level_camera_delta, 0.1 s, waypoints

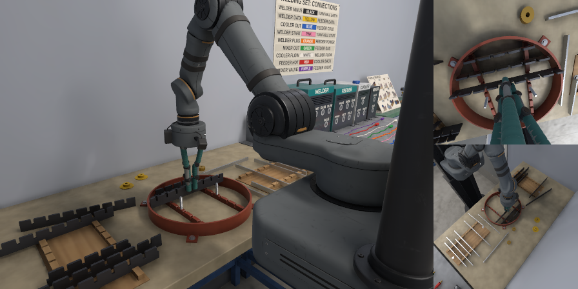R -84 389 823, 0 100 0, 32 0 95, 11. Base. Camera 440, 0 30 95, 100 1 0

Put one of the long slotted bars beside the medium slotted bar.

R499511501501501500489
